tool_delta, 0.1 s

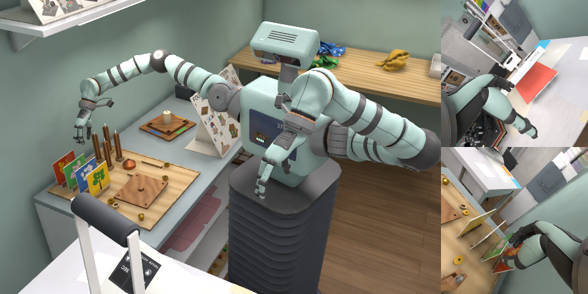R -522 850 1338, -4 100 -6, -37 -7 -93, 26, tips 13 20 105, 20 59 105, 5 59 105. L 111 524 666, 0 100 0, 66 0 75, 81, tips 13 10 103, 18 -89 104, 3 -90 105. Base. Camera 1036, 0 55 83, 100 0 0

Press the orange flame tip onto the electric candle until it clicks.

R499500501500500500501t500500500i500500500m500500500 L500501500500500500500 B500500500
